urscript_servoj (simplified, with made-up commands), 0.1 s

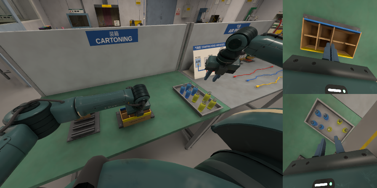R joints 62 100 -49 112 82 -90 -123, 362 -538 231, 25 -25 -94, -70 -71 1, 29. L joints 79 -7 -93 85 -119 88 91, 419 -134 67, 32 -1 -95, -5 -100 0, 2. Torso joints 361. Base. Head -23 41. Camera 107 -33 497, 69 -29 -66, -39 -92 0
right: servoj([1.0761, 1.7506, -0.8498, 1.9468, 1.4280, -1.5667, -2.1497])
right: rq_move(188)
left: servoj([1.3810, -0.1283, -1.6148, 1.4908, -2.0846, 1.5431, 1.5863])
left: rq_move(251)
set_torso([0.361])
set_base([0.000, 0.000, 0.0000])
set_head([-0.3992, 0.7191])

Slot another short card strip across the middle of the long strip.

left: servoj([1.3792, -0.1318, -1.6155, 1.4833, -2.0862, 1.5435, 1.5914])
left: rq_move(214)
set_base([0.000, 0.000, -0.0001])
set_head([-0.3976, 0.7192])
